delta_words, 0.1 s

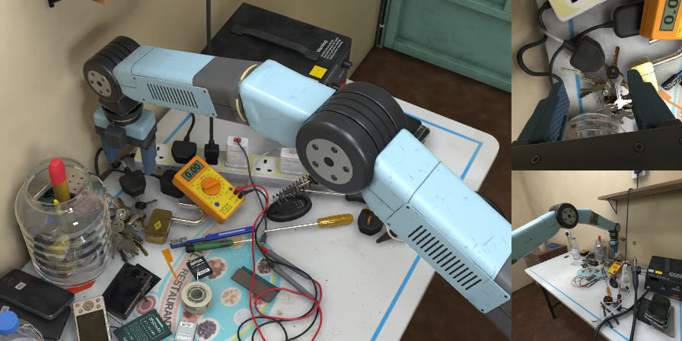R -198 1137 1037, 1 100 4, 93 0 -37, 64. Camera 1252, 2 75 67, 100 -2 0

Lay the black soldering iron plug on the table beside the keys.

R right 10 up 34 near 13 tipaway 0
